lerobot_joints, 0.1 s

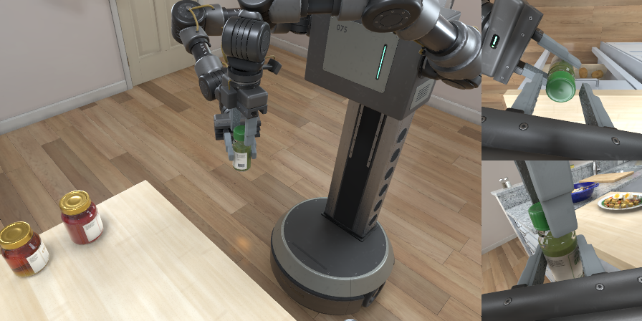R joints 94 29 -120 111 21 -25 -93, 603 25 134, 57 81 -14, 82 -57 0, 41. L joints 125 -9 -124 59 -72 49 142, 601 22 190, 2 -2 -100, 24 97 -2, 53. Torso joints 695. Camera 1056 507 644, -53 -57 -63, -74 68 0
{"right_j1.pos": 94.4, "right_j2.pos": 28.8, "right_j3.pos": -119.6, "right_j4.pos": 110.8, "right_j5.pos": 21.0, "right_j6.pos": -25.2, "right_j7.pos": -92.7, "right_grip.pos": 37, "left_j1.pos": 124.6, "left_j2.pos": -8.7, "left_j3.pos": -124.3, "left_j4.pos": 59.5, "left_j5.pos": -71.9, "left_j6.pos": 48.6, "left_j7.pos": 142.5, "left_grip.pos": 48, "t1.pos": 694.8}

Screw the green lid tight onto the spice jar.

{"right_j1.pos": 94.4, "right_j2.pos": 28.6, "right_j3.pos": -119.5, "right_j4.pos": 110.9, "right_j5.pos": 20.9, "right_j6.pos": -25.4, "right_j7.pos": -92.7, "right_grip.pos": 28, "left_j1.pos": 124.6, "left_j2.pos": -11.4, "left_j3.pos": -127.2, "left_j4.pos": 56.1, "left_j5.pos": -73.7, "left_j6.pos": 51.9, "left_j7.pos": 141.5, "left_grip.pos": 12, "t1.pos": 694.9}
